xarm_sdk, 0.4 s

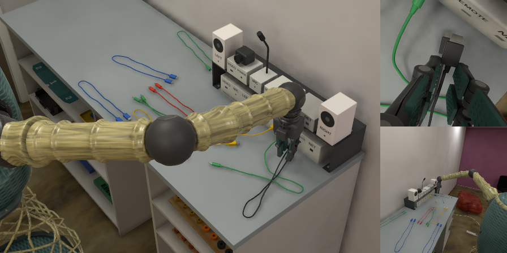R 784 -626 922, 7 1 -100, 25 -97 1, 19. Base. Camera -214 -1402 2202, 45 57 -68, 76 -65 -4
arm.set_servo_cartesian([783.9, -626.0, 921.9, 179.6, -3.8, 14.2])
arm.set_gripper_position(144)
base.move(0.0, 0.0, 0.0)

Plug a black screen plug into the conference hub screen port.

arm.set_servo_cartesian([778.3, -513.7, 938.6, 179.9, -5.8, 5.9])
arm.set_gripper_position(0)
